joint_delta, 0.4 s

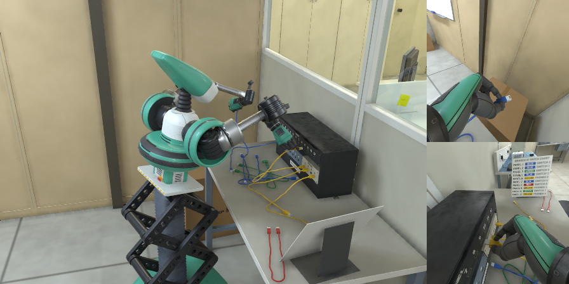R joints 125 13 -128 86 -96 99 14, 592 -166 954, 60 -23 -77, -42 -91 -6, 2, tips 13 34 125, 16 56 125, 7 45 63, -10 43 56, -22 42 51. L joints 121 31 -128 75 -114 100 0, 645 377 992, 58 43 -69, 59 -81 0, 2, tips 16 -35 124, 16 -58 125, 7 -45 63, -10 -43 56, -22 -42 51. Torso joints 212. Base. Camera -732 -1405 1776, 51 76 -41, 83 -56 0

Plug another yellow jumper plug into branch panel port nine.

R497503499484496491479498t505526490i505477489m500500500r500499500l501499500 L500500500500500500500498t503477491i504521490m500500500r500501500l500500500 B500500500
